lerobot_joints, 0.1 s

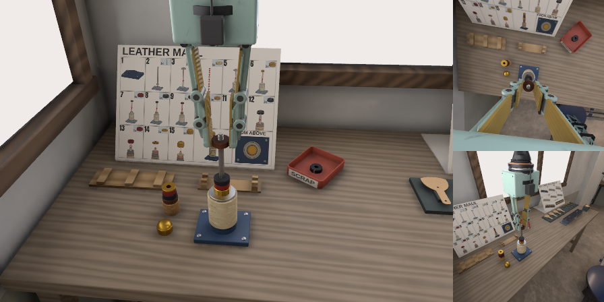R joints -48 51 77 0 52 -132, 655 692 237, 0 0 -100, -1 -100 0, 31. Torso joints 228. Camera 113 623 562, 83 9 -56, 10 -100 -2
{"j1.pos": -47.9, "j2.pos": 51.2, "j3.pos": 76.7, "j4.pos": 0.1, "j5.pos": 52.4, "j6.pos": -131.9, "grip.pos": 18, "t1.pos": 227.7}

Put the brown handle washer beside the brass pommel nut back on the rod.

{"j1.pos": -47.9, "j2.pos": 52.9, "j3.pos": 77.6, "j4.pos": 0.1, "j5.pos": 49.5, "j6.pos": -131.9, "grip.pos": 0, "t1.pos": 227.6}
